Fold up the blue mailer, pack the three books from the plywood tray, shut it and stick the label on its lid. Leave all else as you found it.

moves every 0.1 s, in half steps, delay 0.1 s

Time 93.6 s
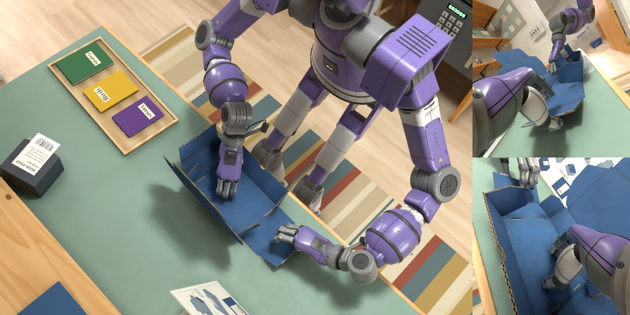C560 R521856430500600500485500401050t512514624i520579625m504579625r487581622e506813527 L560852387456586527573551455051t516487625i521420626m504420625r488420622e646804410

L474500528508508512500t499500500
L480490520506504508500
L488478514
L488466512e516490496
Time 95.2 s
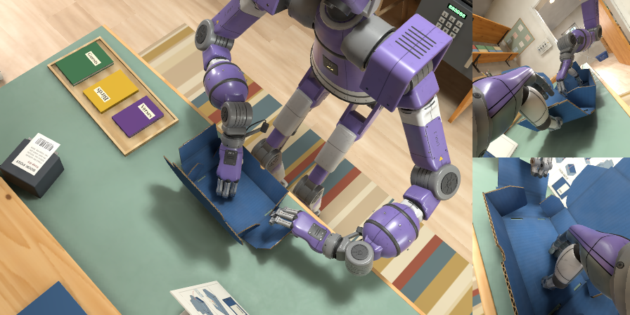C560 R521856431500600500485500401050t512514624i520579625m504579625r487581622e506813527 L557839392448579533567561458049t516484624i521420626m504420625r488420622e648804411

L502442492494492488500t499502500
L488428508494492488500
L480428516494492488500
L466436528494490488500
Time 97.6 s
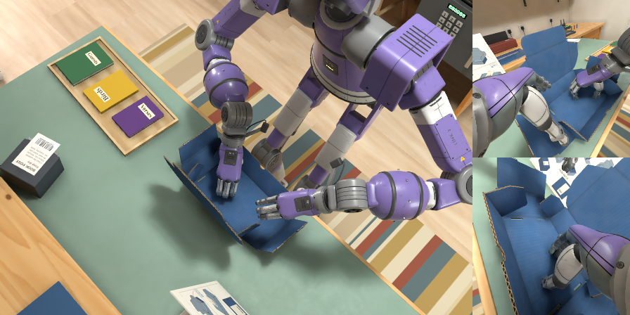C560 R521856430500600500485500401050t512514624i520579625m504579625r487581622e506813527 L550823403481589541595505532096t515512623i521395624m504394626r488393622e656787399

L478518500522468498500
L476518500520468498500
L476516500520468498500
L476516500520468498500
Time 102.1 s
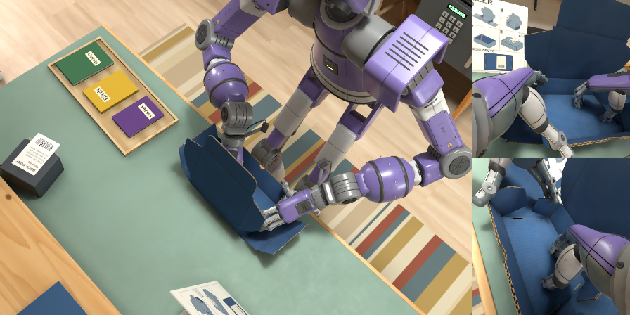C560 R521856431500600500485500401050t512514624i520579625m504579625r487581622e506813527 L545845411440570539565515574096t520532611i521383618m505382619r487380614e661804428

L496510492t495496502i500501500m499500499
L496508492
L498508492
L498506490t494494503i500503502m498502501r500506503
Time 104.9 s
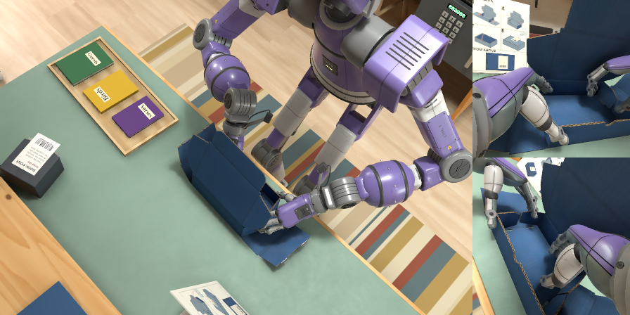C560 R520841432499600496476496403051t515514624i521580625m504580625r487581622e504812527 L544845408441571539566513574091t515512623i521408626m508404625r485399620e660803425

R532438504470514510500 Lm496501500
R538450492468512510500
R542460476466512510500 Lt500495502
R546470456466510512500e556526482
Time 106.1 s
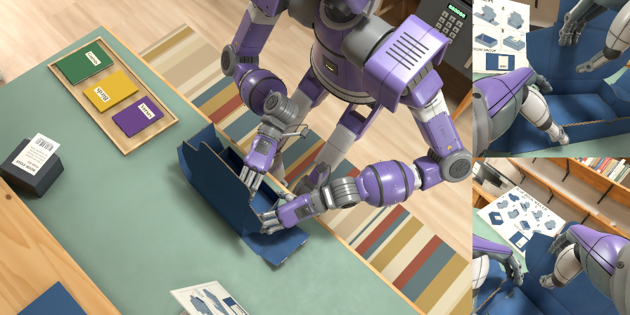C560 R531819406478586453465449422051t515513624i521580625m504580625r488580622e525821514 L544845408441571539565513574092t516512623i521406626m508403625r485400620e660803425

R446500450512500494500e466478448
R448510454512500494500e472480456
R456516460510500494500e476482466
R490506490502500498500
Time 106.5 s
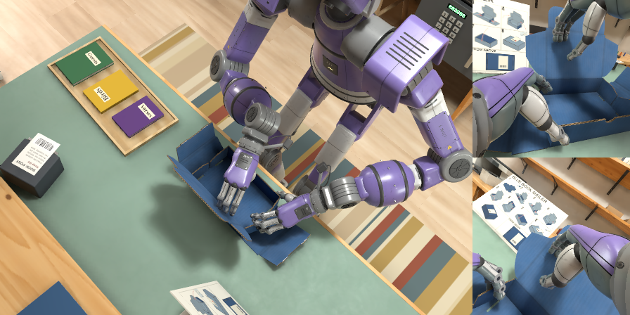C560 R520820397483590461463457418051t515513624i521580625m504580625r488580622e517817503 L544845408441571539565513574092t516512623i521406626m508403625r485401620e660804425

R530490530492500504500r499503500
R558490560488500506500
R562494572488502506500
R528500578494502500500e512512574
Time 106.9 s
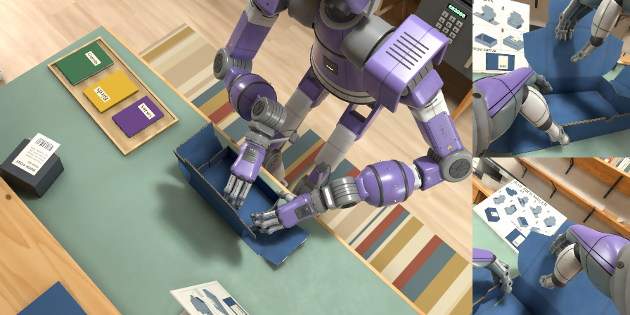C560 R526818403481588456464452420051t515513624i521580625m504580625r487582622e519818507 L544845408441571539565513574092t516512623i521406626m508403625r485402620e660803425

R484500586500502494500r500499500e476496582
R452500588506504492500e456484586
R444500592508504490500
R440504588508504490500
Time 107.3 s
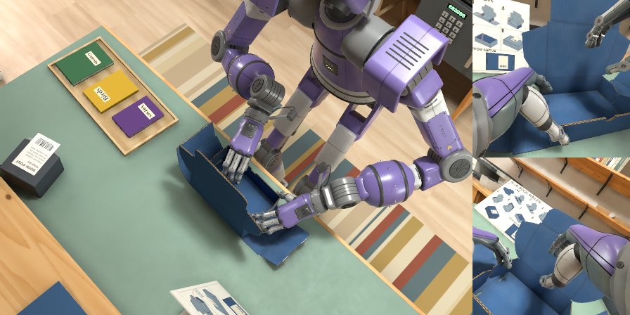C560 R523818421483589457460454421051t515513624i521580625m504580625r487582622e517819524 L544845408441571539565513574093t516512623i521406626m508403625r485402620e660803425

R438508580506504488500
R430514570504506488500e450442594
R418516570500510486500
R414512572498512484500
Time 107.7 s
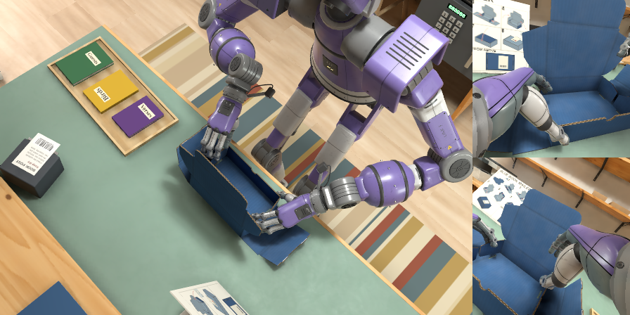C560 R509820438489591460454460421051t515513624i521580625m504580625r487581622e507809544 L544845408441571539565513574092t516512623i521406626m508403625r485402620e660803425

R422506574498510482500
R428508574496510482500
R442514564490510480500
R450528552484508478500e504426562
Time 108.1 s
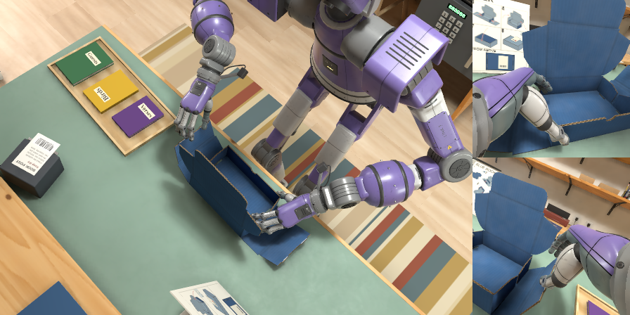C560 R494822454498591458443465426051t515513624i521580625m504580625r487581622e500789565 L544845408441571539565513574092t516512623i521406626m508403625r485402620e660803425

R460542540480506476500
R464552534476506474500
R466552532476506472500
R476536524482506480500
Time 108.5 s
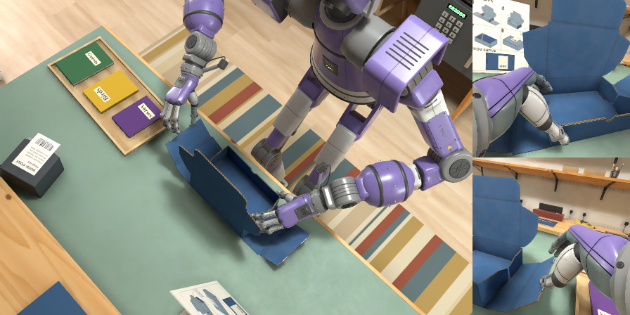C560 R486831462512582444433465434051t515513624i521580625m504580625r487581622e504780576 L544845408441571539565513574092t516512623i521406626m508403625r485402620e660804425

hold
R498504500
R500502498
R500500498
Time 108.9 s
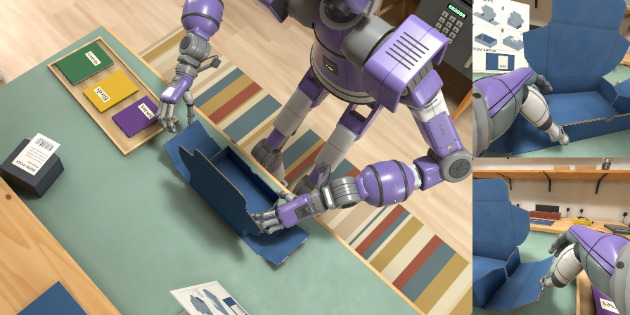C560 R484834464516578439430466438051t515513624i521580625m504580625r487581622e508782578 L544845408441571539566513574092t516512623i521406626m508403625r485402620e660804425

R504480488508494506500
R508454472518488514500
R516444462524482518500
R520448460524480520500
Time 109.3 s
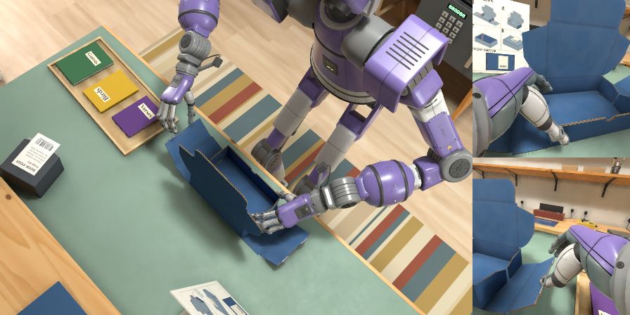C560 R485828461514583447436467431051t515513624i521580625m504580625r487581622e502777576 L544845408441571539565513574092t515512623i521406626m508403625r485402620e660804425

R528460460524478518500
R538474456522474516500
R546482452520472516500
R550484450518472516500
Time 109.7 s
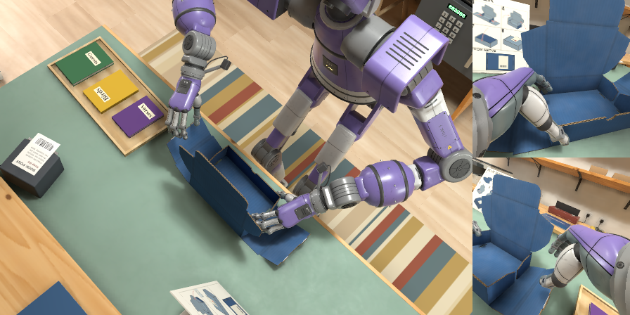C560 R492821453510593464453473416051t515513624i521580625m504580625r487581622e489773566 L544845408441571539565513574093t515512623i521406626m508403625r485402620e660804425

R554492450520472514500
R562504450520474514500
R572520452520476516500
R580532452520478516500
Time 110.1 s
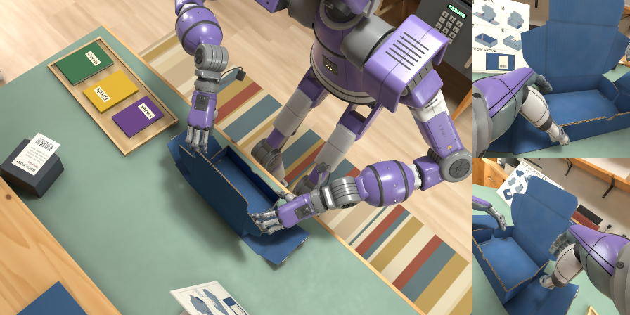C560 R504821443505598480473482406051t515513624i521580625m504580625r487581622e486786550 L544845408441571539565513575093t516512623i521406626m508403625r485402620e660804425

R570548454520484512500
R550566458520492506500
R530580466518500502500
R516592470514504500500e528532462
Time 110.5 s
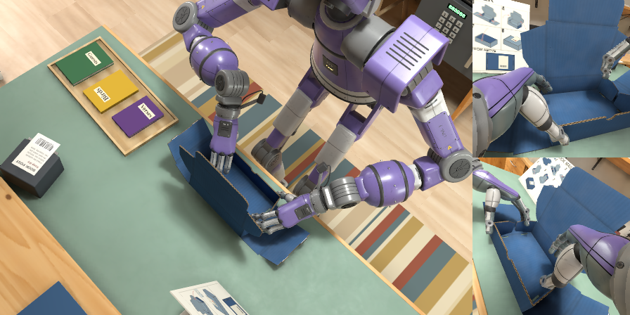C560 R517833434500600495483495402051t515513624i521580625m504580625r487581622e490800530 L544845408441571539565513575093t516512623i521406626m508403625r485402620e660804425

R504594482508504500500
R500590494
R500570500
R500546500
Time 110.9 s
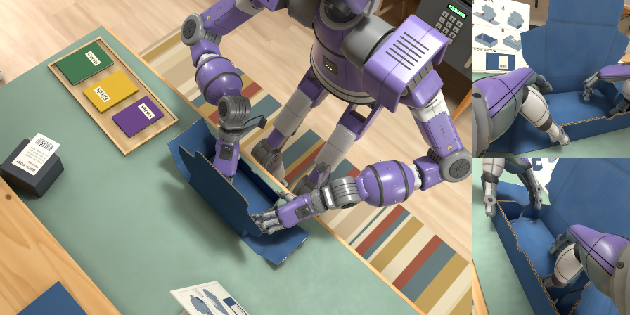C560 R518852431500600501481501402051t515513624i521580625m504580625r487581622e496806525 L544845408441571539565513575093t516512623i521406626m508403625r485403620e660803425

R498532500
R500530500
R500524502i500501500
Rm500501500
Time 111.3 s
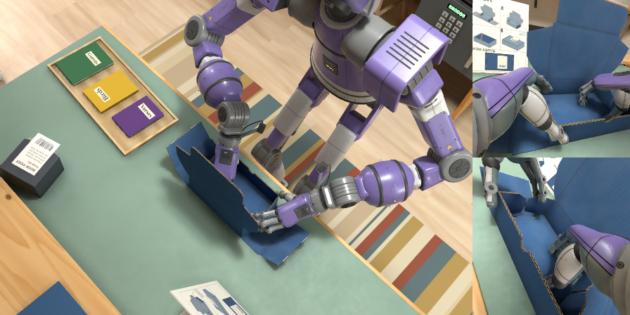C560 R518856431500600500481500402053t515512624i520579625m504579625r487581622e498807526 L544845408442571540566513574090t515511623i521406626m509404625r485403620e660803425

Ri501502501
Rt501503501i501503501m500502501
Lt500497501
Rt501504501 L504492500t500491502i500504500m495503500
Ri501504501m501502501 L506470502
Rt501504500 L504452498502502498500t500491502i500505500m496504500r503509501
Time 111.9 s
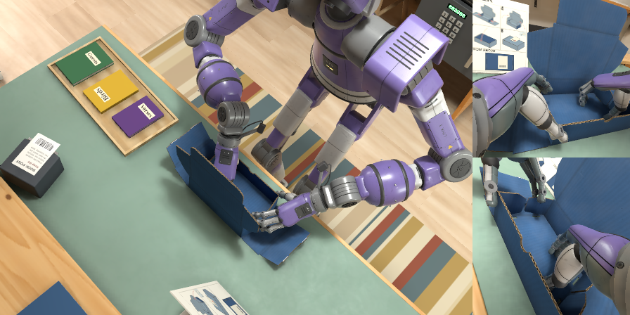C560 R518856431500600500481500402053t515512625i521578625m504580625r487581622e498807526 L545844409442571540566512574085t515507624i521408626m507406625r485405621e660803425

L502446492494510498500t500492502i500505500m499504500r501506501
Rt501505500i501505500 L502450484486518496500t500492501m500504500
L504452476478524494500t500493501i500504500m500503500
Ri501506500 L504458474478526494500t500507498i500501500r500501500
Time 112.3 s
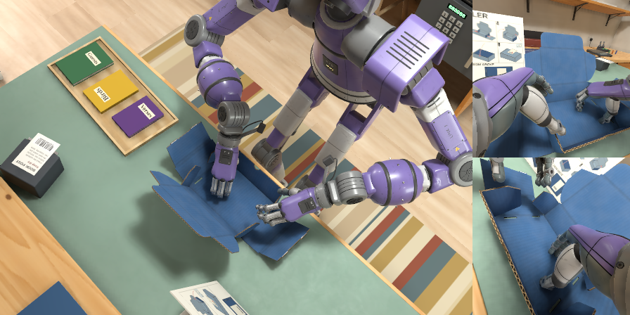C560 R518856431500600499481499402053t515512624i521579626m504580625r487581622e498807526 L546833407447575540573515567070t515497626i521414626m504410625r487413622e662798419

Rt501505500i501505500m500501500 L502478484488516496500t500504498i500504500m500505500r500505500
Rt501506500 Lt500498498i500505500m500505500
Lt500492499m500505500r500504500
R500500498 Lt500490500m500505500
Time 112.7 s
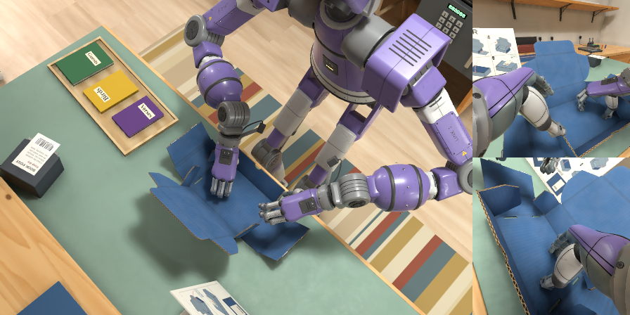C560 R518856431500600500481500402053t515512624i521580625m504581625r487581622e498807526 L547829404453580538579519558065t515497625i521418626m504415625r487418622e663790409

Rt501506500m499501501 Lt500492500i500506499
Rt500501500 Lt501475498i500515498m500509499
R500502502t499497500i499498500m500499500 Lt503460491i499522495m500513497
Rt499496500i499497500 Lt504459487i499520495m500513497
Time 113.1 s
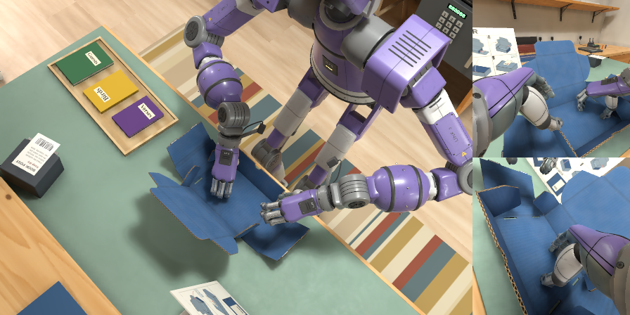C560 R518856430500600500481500402051t516517624i522584626m504581626r487581622e498808526 L547829404453579538579519558038t515479624i521429624m504423625r487419622e663790409

Ri499497500m500499500 Lt499512502i500490502m500498501r500504500
Ri500498500 L500500500t498531506i501479504m500490502r500501500
R500512502i500498500 L502490494494506498500m500489502
R500524504m500499500 L506476486484516498500t499514501
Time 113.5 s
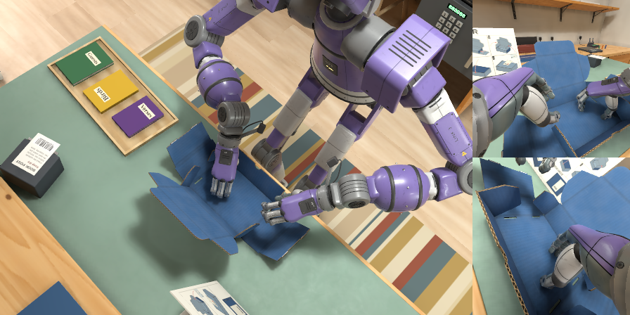C560 R518856430499600500481500402052t515514624i521581626m504581625r487581622e498808526 L547829404453580538579519558040t516479624i521424625m504423625r487421622e663790409

R500528506m500499500 L506470478478524498500
Ri500499500 L508470476478528498500
L510482478480528502500
L514498480482528508500
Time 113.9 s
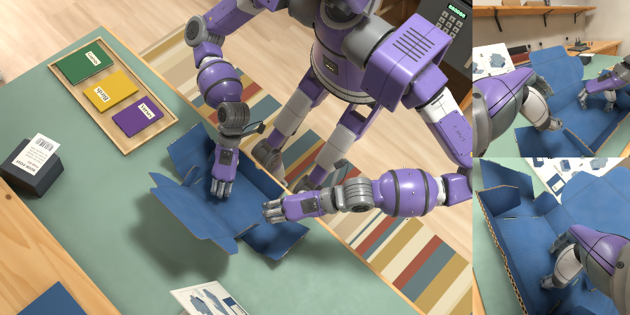C560 R518856430500600499481499402053t515513624i521580625m504580625r487581622e498808526 L549823400460586533588526540052t515487624i521420625m504420625r487420622e663778399

L518508480484526510500
Rt501501501 L518508478484524510500e504482496
L516506482484524510500e508520516
L516508484484528510500
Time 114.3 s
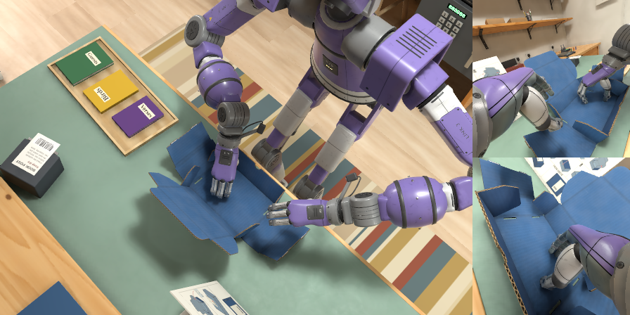C560 R518856430500600499481499402053t515513624i521580625m504580625r487581622e498808526 L553824395460587530591535520052t515487624i521420625m504420625r487420622e663767394

L518508482482530512500
L520508480480532514500
L522510478480532512500
L522510478480532512500
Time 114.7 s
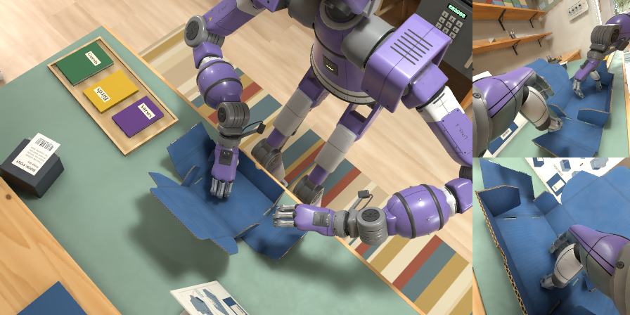C560 R518856430500600500481500402052t515513624i521581625m504580625r487581622e498808526 L557826391458587527589545494052t515487624i521420625m504420625r487420622e664777399

L520510478480532512500
L520510478480532512500
L520510478480532510500
L514508484486522506500
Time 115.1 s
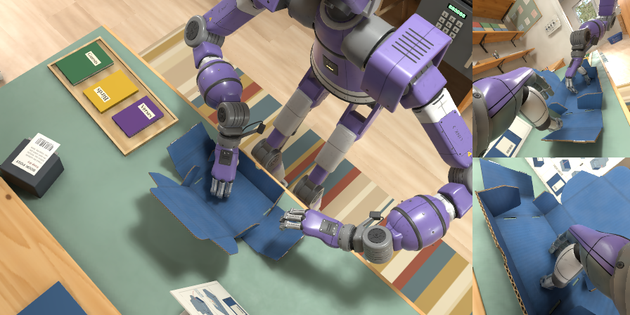C560 R518856430500600500481500402052t515513624i521581625m504580625r487581622e498808526 L562828387456586524580550467052t515487624i521420625m504420625r487420622e662784402

Rt501501500i500498500 L506504492494510502500
L500502498
hold
L498502500500500500500
L500528498498500498500
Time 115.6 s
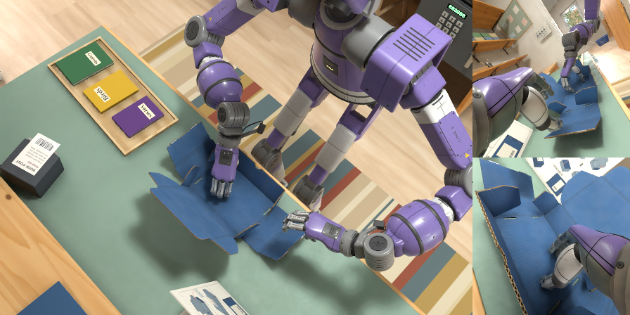C560 R518856430500600499481499402053t515513624i521580625m504580625r487581622e498808526 L563829385456587523576550459052t515487624i521420625m504420625r487420622e660785401

Rt501502501 L502564498496498492500e490518506
L500582500e484526508
Rm500500501 L498576502498498496500
L496566502
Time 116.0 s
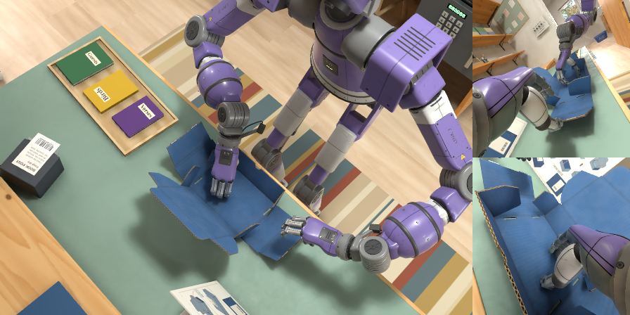C560 R518856430500600500481500402052t515513624i521580625m504580625r487581622e498808526 L563840385459588521578547459052t515487624i521420625m504420625r487420622e658789403

L496562502500498500500
Rt502502500 L488542512504502506500
L476516526506506512500
L466502532508508514500
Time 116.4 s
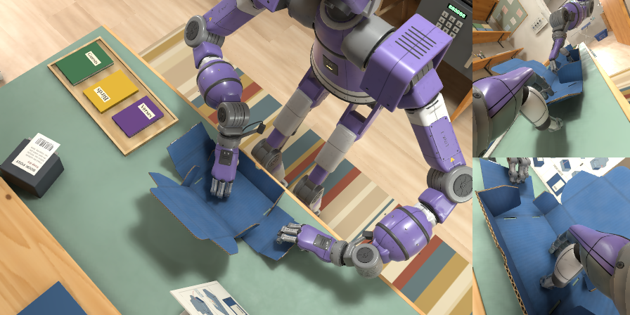C560 R518856430500600500481500402052t515513625i521580625m504580625r487581622e498808526 L562852387457588522578548459052t515487624i521420625m504420625r487420622e653797406

L466500534508510516500
L472494528508508512500
L482480518
L486466512
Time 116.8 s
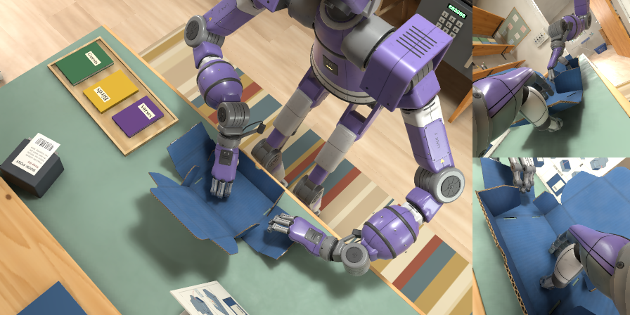C560 R518856430500600499481499402052t515513624i521580625m504580625r487581622e498808526 L556851394450581530569558458052t515487624i521420625m504420625r487420622e648802409

Rt502503501 L486460512
Rm501500501 L482454518502500504500e514484494
L474450524504500506500
Ri500499500 L468452532504500508500
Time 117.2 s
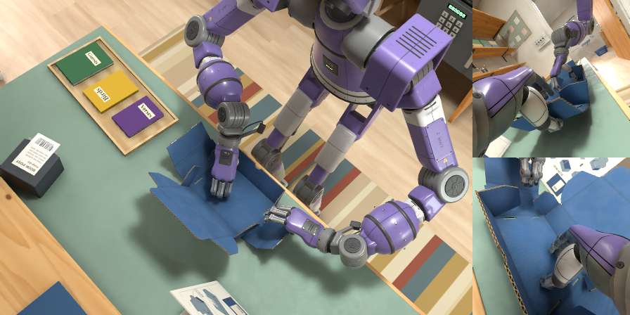C560 R518856430500600500481500402052t515513625i521580625m504580625r487581622e498808526 L553843397449580531569559458052t515487624i521420625m504420625r487420622e650800408

L462458538506500510500
L454468544508500512500
Rt501503500 L450480548508500514500t501497500
L450494548508500514500
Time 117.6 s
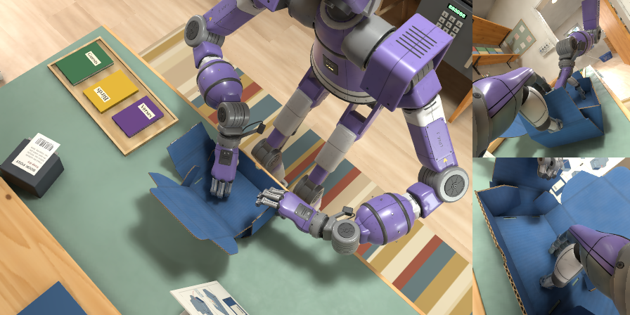C560 R518856430500600500481500402052t515513625i521580625m504580625r487581622e498807526 L545834405444576534565565460054t514489624i521420625m504420625r487420622e649801409

Rm500500501 L452506546508500514500
Ri500501500 L478504518504500504500t501495500
L516496482496500492500t502492500e516480482
R500528506 L544494452494500490500t502491500e534462470
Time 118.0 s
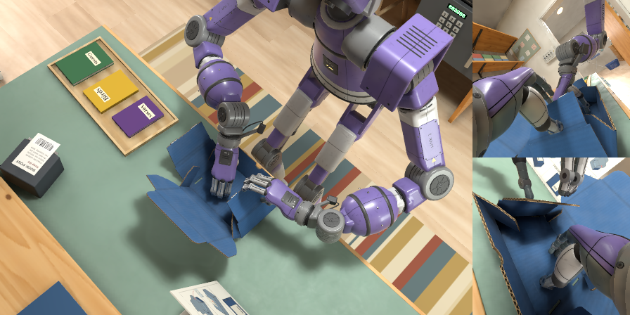C560 R518856430499600500481499402052t515513624i521580625m504580625r487581622e498807526 L537833414439570537560571463057t514492624i521420625m504420625r487420622e645807413

Rm499500500 L556500440494498492500t502492500
L556496440496496490500
L552478444494492486500t500499500
L540462454492488484500t499503500
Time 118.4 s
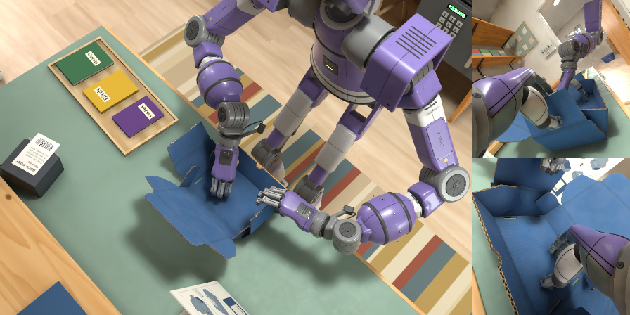C560 R518856430500600500481500402052t515513624i521580625m504581625r487581622e498808526 L548832403444576533565565461048t516483624i521420625m504420625r487420622e652799408

R500528506500502500500 L524452466490486480500t499504500
L508446482488484476500
L494442494488482472500e524404450
Rm500500501 L490458500492486480500e512424460
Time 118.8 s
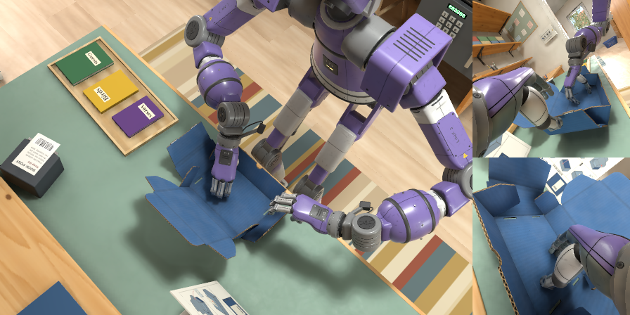C560 R518856430500600500481500402052t515513624i521580625m504581625r487581622e498808526 L554822395453586521578552464051t515486624i521420625m504420625r487420622e660785401

Le504464482
hold
hold
R498506504500498500500t502501500i501502500m500501501r500501500
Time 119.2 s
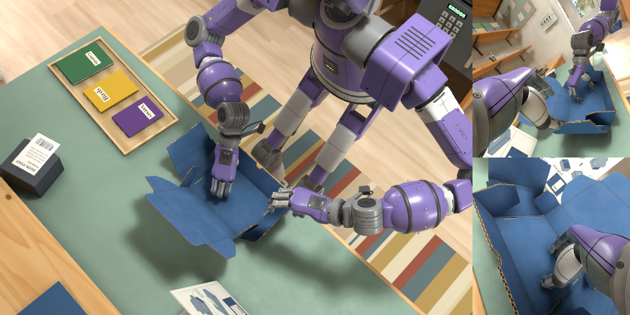C560 R518856430500600500481500402052t515513624i521580625m504581625r487581622e498808526 L553817395459590515584543467051t515486624i521420625m504420625r487420622e662775396

R496482504t502495500i501509500m500507501r500506500
R496440500500498500500t501487500i500514500m500514500r500512500 L500500500
R500404498t499482500i500516500m500517499r500515500 L496500506
R498408502498502498500t499481499i499516499m500517499r500517500 L474504524498492492500
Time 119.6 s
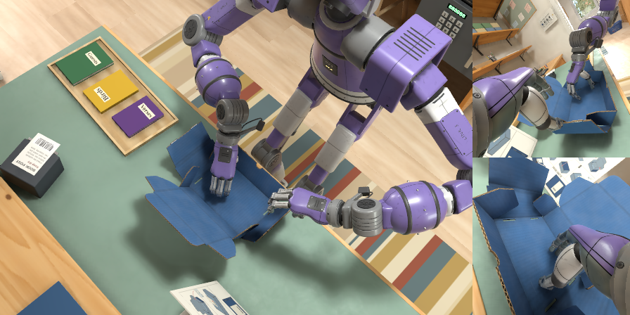C560 R517850431500600500482500402064t516509625i522588625m504588626r487587622e496806526 L553817395459590516584544467051t515486624i521420625m504420625r487420622e662775396

R496430504498506494500t499485499i500511499m500513500r501511500e478480492 L450508546496484484500
R488454504496514486500i500507499m500507500r501508500 L440508558494482482500
R484478506494520478500t500496499r500504500 L440512560494480480500
R480492508492524474500r500503500 L450518552494476478500
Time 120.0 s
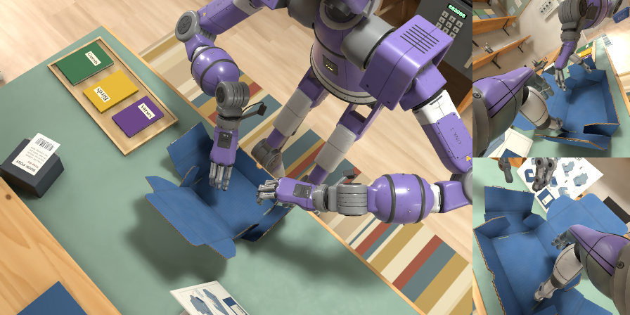C560 R516835431505600498477499403096t515490623i521605624m504606626r488604622e492802525 L545819403467594510590535474051t515486624i521420625m504420625r487420622e655778393

R478496510492526474500 L464526542496472476500
R478498510492528472500 L474534534496472476500
R480498510492528472500 L478538532496474476500
R480498510492528472500 L476546528498472478500
